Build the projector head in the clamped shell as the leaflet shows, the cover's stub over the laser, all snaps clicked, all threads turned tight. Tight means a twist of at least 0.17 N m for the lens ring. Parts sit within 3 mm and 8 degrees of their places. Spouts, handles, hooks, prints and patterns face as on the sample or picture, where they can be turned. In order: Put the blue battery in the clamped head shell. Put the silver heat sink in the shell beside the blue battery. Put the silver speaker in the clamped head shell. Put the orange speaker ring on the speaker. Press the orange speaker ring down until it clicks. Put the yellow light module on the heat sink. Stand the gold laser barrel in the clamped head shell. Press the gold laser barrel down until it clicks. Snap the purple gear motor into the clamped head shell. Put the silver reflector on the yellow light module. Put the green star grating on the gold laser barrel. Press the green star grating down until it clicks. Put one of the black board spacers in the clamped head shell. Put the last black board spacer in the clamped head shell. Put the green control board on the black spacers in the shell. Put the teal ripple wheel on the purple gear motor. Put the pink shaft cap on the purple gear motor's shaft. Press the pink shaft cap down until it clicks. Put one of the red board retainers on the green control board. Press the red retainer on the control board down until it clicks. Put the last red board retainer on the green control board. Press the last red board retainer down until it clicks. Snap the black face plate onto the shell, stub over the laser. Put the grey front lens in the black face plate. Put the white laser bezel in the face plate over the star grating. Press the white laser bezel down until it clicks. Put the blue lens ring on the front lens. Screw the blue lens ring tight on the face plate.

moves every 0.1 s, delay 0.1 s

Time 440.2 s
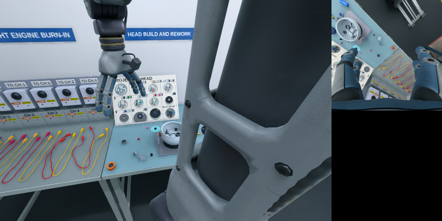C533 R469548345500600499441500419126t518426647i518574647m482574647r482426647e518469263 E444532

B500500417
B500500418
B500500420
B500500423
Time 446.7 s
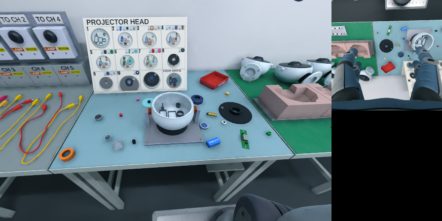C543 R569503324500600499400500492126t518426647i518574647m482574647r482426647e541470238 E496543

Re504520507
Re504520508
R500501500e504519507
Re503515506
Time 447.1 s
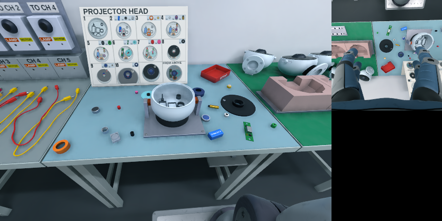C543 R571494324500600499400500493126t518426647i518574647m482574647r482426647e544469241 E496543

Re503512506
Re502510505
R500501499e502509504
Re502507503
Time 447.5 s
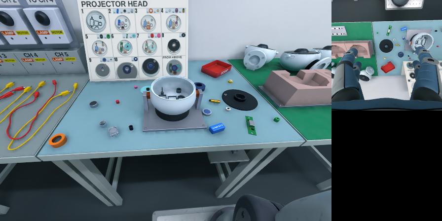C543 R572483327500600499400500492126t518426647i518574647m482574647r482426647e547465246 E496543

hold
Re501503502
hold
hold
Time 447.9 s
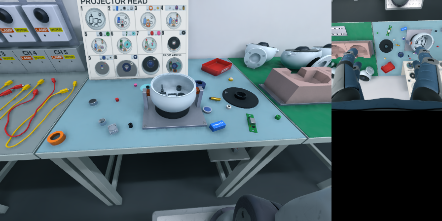C543 R575482333500600499400500493126t518426647i518574647m482574647r482426647e549466254 E496543

hold
R499504499500504500500t500501500
R497508498501509500500t500504500i500496500m500496500r500504500
R494515497501517500500t500507500i500493500m500493500r500507500
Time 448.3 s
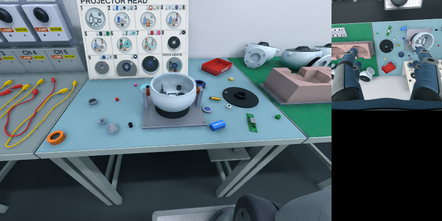C543 R574483333500600499400500497126t518427647i518574647m482574647r482426647e549465254 E496543

R491523496501525500500t500510500i500490500m500490500r500510500
R488530493501533500500t500510500i500490500m500490500r500510500
R486535491502539500500t500509500i500489500m500489500r500511500
R485537490502543499500t500506500i500489500m500489500r500511500
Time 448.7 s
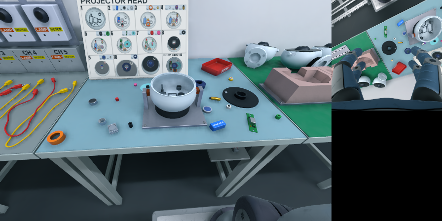C543 R570494331501600501407500538107t518439647i518562647m482562647r482438647e547466246 E496543

R484538489502544499500t500505500i500489500m500489500r500511500
R482538488502544499500t500505500i500489500m500489500r500511500
R481538487501544499500t500506500i500490500m500490500r500510500
R481538487501544499500t500507500i500496500m500496500r500504500
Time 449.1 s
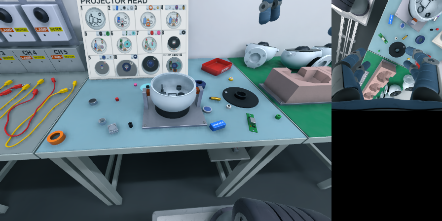C543 R562511326504600502450500586087t518446647i518549647m482549647r482451647e546468233 E496543

R482537487501544499500t500508500i500496500m500496500r500504500
R483533488500544499500t500498500
R484530489500542499500t500501500i500491499m500491499r500509499
R485529491500538499500i500499500m500499500r500501500
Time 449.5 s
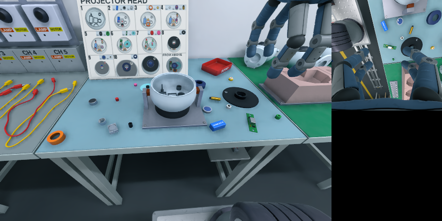C543 R555526320508600499513500599077t518451647i518544647m482544647r482456647e549469226 E496543

R485531492499535499500t500506500i500501500m500501500r500499500
R484537492499536499500t500505500
R482543492499538499500
R484542493499537500500
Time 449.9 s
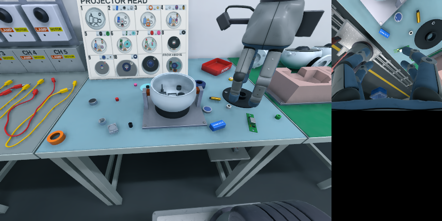C543 R548541316508599494563500578071t518455647i518543647m482543647r482457647e552470225 E496543

R487536494499534500500
R490526496499527500500
R494518498500519500500
R497509499500510500500
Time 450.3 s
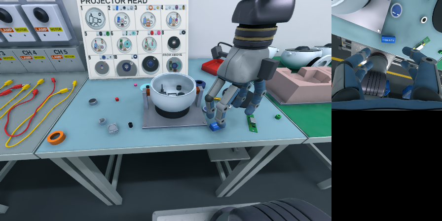C543 R542556313505599489592500539071t518456647i518543647m482543647r482457647e553468229 E496543

R498503499500504500500
hold
R500500500
hold
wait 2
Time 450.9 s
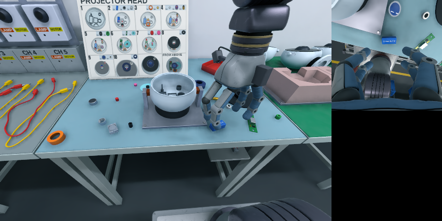C543 R542557313505599489593500536071t518456647i518543647m482543647r482457647e553468230 E496543

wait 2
R501504500t500503500i500497500m500497500r500503500
R502509500t500506500i500493500m500493500r500507500
R504515500t500509500i500490500m500490500r500510500
R505519499t500511500i500488500m500488500r500512500
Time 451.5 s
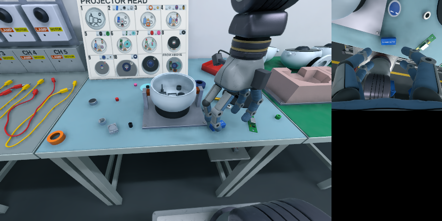C543 R542560313505599489593500536063t518460647i518539647m482539647r482461647e553468230 E496543

R504519500t500512500i500488500m500488500r500512500
R503518500t500502499i500497499m500497499r500503499
R501516500t500506498i500491498m500491498r500509498
R500514500t500503500i500498500m500498500r500502500
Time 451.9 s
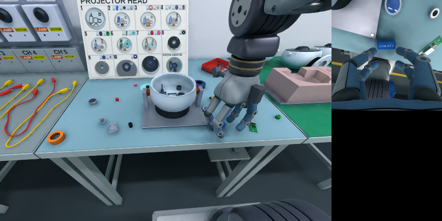C543 R544569313504599489593500536042t518470646i518528646m482528646r482472646e552468234 E496543

R500509500t500503500i500497500m500497500r500503500
R500505500t500505499i500493499m500495499r500505499
R500505500t500507498i500491498m500492498r500508498
Rt500509498i500488498m500491497r500509497
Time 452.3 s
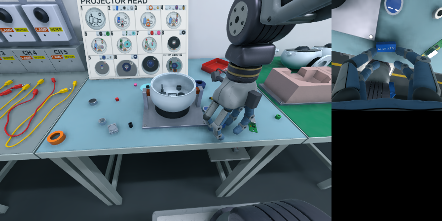C543 R544570313504599489593500536039t518472646i518527645m482522645r482478645e552467234 E496543

Rm500493498r500507498
Rm500496499r500504499
hold
hold
R500498499
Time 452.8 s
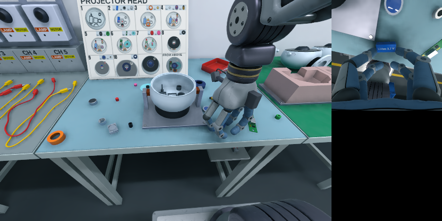C543 R544570313504599490593500536039t518472646i518527645m482515643r482484643e552467234 E496543

R500491500
R497484502
R494479503499499500500
R493481504501493501500t500507499m500501501r500499501
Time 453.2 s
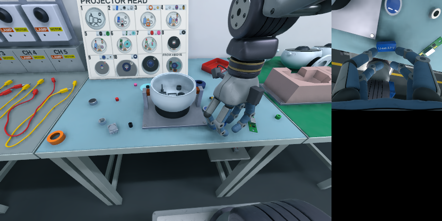C543 R543565314505599489593500536038t518473646i518527646m482515643r482485643e552468233 E496543

R494484505503487501500i500489497m500502501r500498501
R490479508503481502500t500506499i500490498
R485471512504477503500i500492498m500503501r500497501
R481465515505473504500t500504499i500494499m500504501r500496501
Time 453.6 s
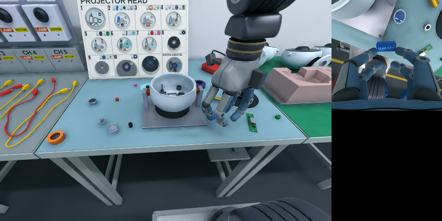C543 R540558316504600493585500552039t518472647i518527646m482517644r482483644e554468231 E496543

R478463518505470505500i500495499m500505501r500495501
R476468520504468505500t500503499
R475475521504467506500t500504499i500493498m500501500r500499500
R470484523503469507500t500507498i500489497m500496499r500504499
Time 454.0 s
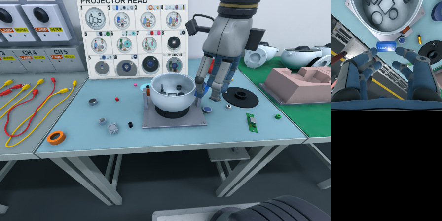C543 R529542325498600501549500587039t518472647i518527647m482521645r482479645e555468234 E496543

R466492526502472506500t500508498i500488497m500494499r500506499
R466500526502474506500t500510497i500486496m500493498r500507498
R468505524501477506500t500510498
R475506518500482504500t500509498i500488497m500499499r500501499
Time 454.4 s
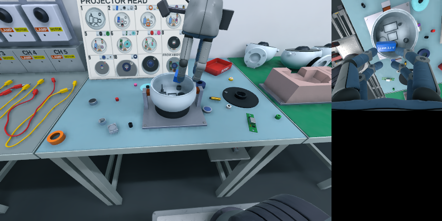C543 R516539335489599501514500599038t518472646i518526646m482517644r482483644e553466244 E496543

R483506513500488503500t500507499i500490498m500502501r500498501
R491503507501493502500t500505499i500492498m500505502r500495502
R496501503t500504499i500494499m500506502r500494502
Ri500495499m500505502r500495502
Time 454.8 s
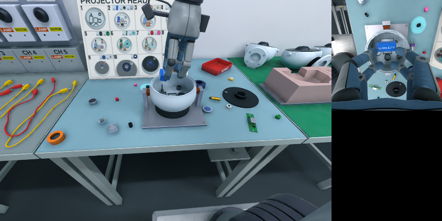C543 R507541341485599499493500600038t518473647i518527647m482517645r482483645e550465252 E496543

Rt500503499m500504501r500496501
Ri499495499
hold
Rt500505499i499492498m500498499r500502499
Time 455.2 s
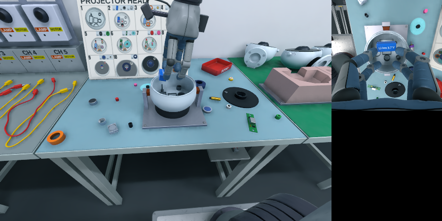C543 R507541341485599499493500600039t518472647i518527647m482522646r482478646e550466252 E496543

Rt500507498i499489497m500495498r500505498
hold
hold
R500504500t500507499i499489497
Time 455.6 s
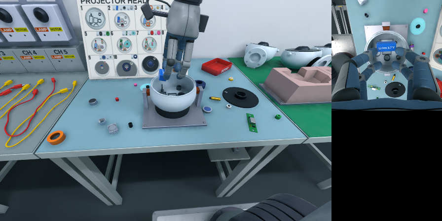C543 R507541341485599499493500600038t518473646i518527647m482518644r482482644e550466252 E496543

R500508500i499489497m500499500r500501500
R499515501t500498501i500504501m500508502r500492502
R499520501
R499518500m500507502r500493502
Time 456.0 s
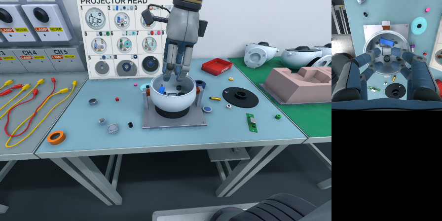C543 R507545341485599499493500600023t518479645i518518644m482518644r482482644e550466253 E496543

R500508500i500503501
R500502500
hold
Rt500493501i500498501m500498501r500502501
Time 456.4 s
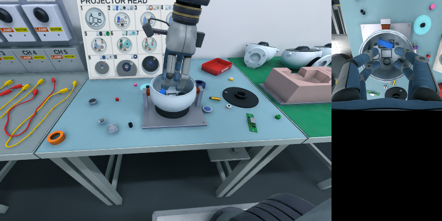C543 R507550341485599499493500600035t518475646i518526647m482525646r482475646e549465254 E496543

Rt500491502i500495499m500496500
Rt500491501i500495499
Rt500492501i500495499m500495499r500503501
Rt500494500i500495499m500495499r500503500
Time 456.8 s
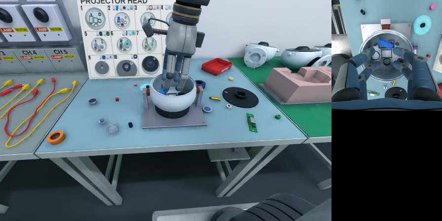C543 R507550341485599499493500600040t518465648i518521646m482521646r482477647e549465254 E496543

Rt500494500i500495499m500495499r500503500
Rt500495499i500495498m500496499r500504499
Rt500495499i500495498m500496499r500504499
Rt500495499i500496499m500496499r500504500
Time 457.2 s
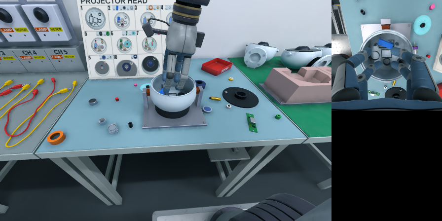C543 R507550341485599499493500600041t518458648i518516645m482517645r482480647e549465254 E496543

Rt500495499i500497499m500496499
Ri500497500r500503500
Ri500497500m500497500
Ri500497499m500497499
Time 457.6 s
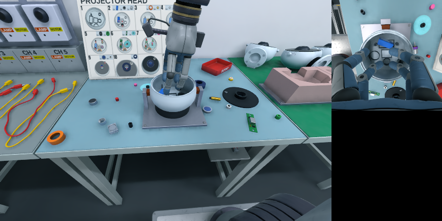C543 R507550341485599499493500600043t518453647i518512644m482513645r482484647e549465254 E496543

R500500500500501500500i500496499m500497499
R502500500500505498500i500496499m500496499
R503499501499511496500
R505498501499520493500i500497499m500497499
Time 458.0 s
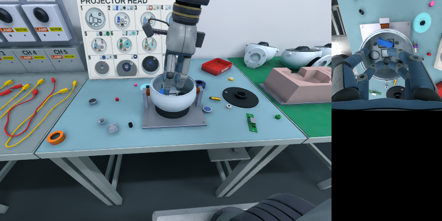C543 R508549341487599500501500600039t518453646i518507643m482509644r482485647e549465254 E496543

R506498501498528491500i500496499m500497499
R506498500496534489500m500497499
R505498500493538489500i500497499m500497500
R504498498492540489500i500497499m500497500
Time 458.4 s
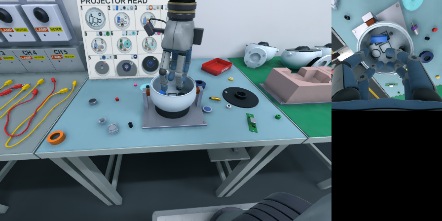C543 R510549341501600498542502591035t518453646i518504642m482506643r482485647e549466256 E496543

R504499495491540490500i500497499m500497499
R502500493489539492500i500497499m500496499
R500500493488539494500i500497499
R499500493487540496500
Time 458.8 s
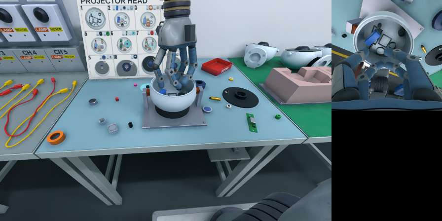C543 R512548338508598480586504551032t518453646i518501641m482502642r482485647e545466264 E496543

R497501494486540498500
R494501495486539500500
R493501494487538501500
R493501494488536503500
